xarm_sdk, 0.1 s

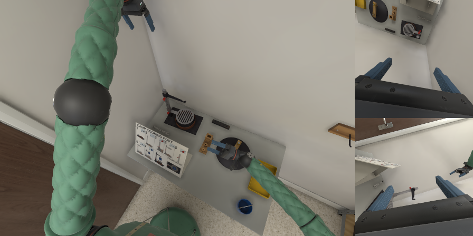R 629 -195 329, 12 98 15, 1 -15 99, 110. L 949 211 813, 15 -12 -98, 19 98 -9, 110. Base. Camera 293 -180 1222, 46 22 -86, 25 -96 -11
right.set_servo_cartesian([628.7, -194.6, 329.3, 81.4, -1.4, 173.2])
right.set_gripper_position(850)
left.set_servo_cartesian([949.1, 210.7, 812.8, -174.7, 9.5, 169.9])
left.set_gripper_position(850)
base.move(0.0, 0.0, 0.0)

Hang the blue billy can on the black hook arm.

right.set_servo_cartesian([578.8, -243.0, 308.7, 80.1, -17.8, 169.6])
left.set_servo_cartesian([949.2, 210.5, 812.8, -174.7, 9.5, 169.9])
